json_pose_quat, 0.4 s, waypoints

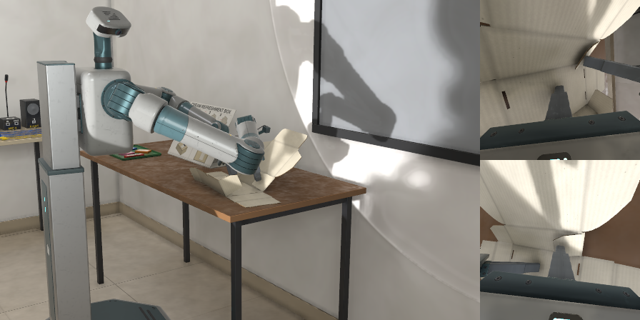R 646 -59 52, 35 29 -89, 1 -95 -31, 0. L 586 20 17, 1 -65 -76, 1 -76 65, 0. Base. Camera -464 -2239 652, 42 88 -21, 90 -43 0
{"right": {"position": [0.646, -0.059, 0.052], "rotation": [0.155, -0.972, 0.020, -0.174], "gripper": 0.000}, "left": {"position": [0.586, 0.020, 0.017], "rotation": [0.345, 0.939, 0.008, 0.004], "gripper": 0.000}, "base": [0.000, 0.000, 0.000]}

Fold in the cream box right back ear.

{"right": {"position": [0.607, -0.070, 0.075], "rotation": [0.121, -0.968, 0.017, -0.219], "gripper": 0.025}, "left": {"position": [0.585, 0.019, 0.010], "rotation": [0.341, 0.940, 0.008, 0.003]}}
